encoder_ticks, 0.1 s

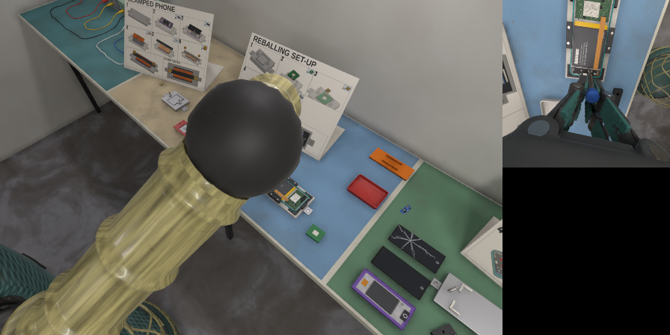R joints 141 28 14 102 -41 -49 -39, 749 -327 100, 0 0 -100, -88 47 1, 8. Torso joints 546. Base. Camera 218 -550 856, 52 26 -81, 44 -90 -1
3648,2362,2202,3206,1581,1493,1605,8,546,0,0,2048

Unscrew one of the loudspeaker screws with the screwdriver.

3654,2307,2146,3190,1673,1520,1849,6,546,0,0,2048
